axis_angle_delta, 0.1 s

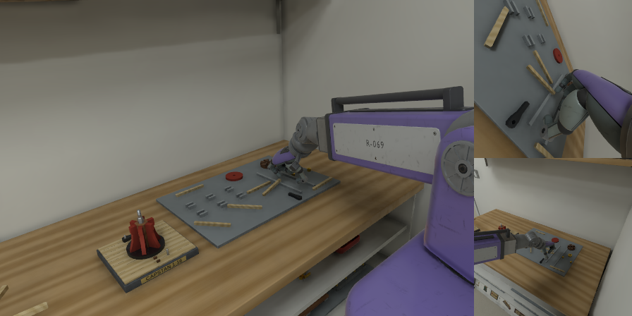R 640 -228 40, 8 -36 -93, 98 20 1, 31, tips 15 13 108, 15 82 109, 6 36 86, -9 31 78, -18 32 70. Base. Camera -28 439 498, 75 -54 -37, -61 -79 -7

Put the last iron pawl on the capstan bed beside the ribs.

position: -1.5 -3.2 -0.4; rotation: -0.32 0.01 -0.95 6.1; gripper: 3.2; thumb: 0.0 -0.1 0.0; index: 0.0 0.0 0.0; middle: 0.0 0.0 0.0; ring: 0.0 0.0 -0.1; little: 0.0 0.0 0.1
base: 0.0 0.0 0.0
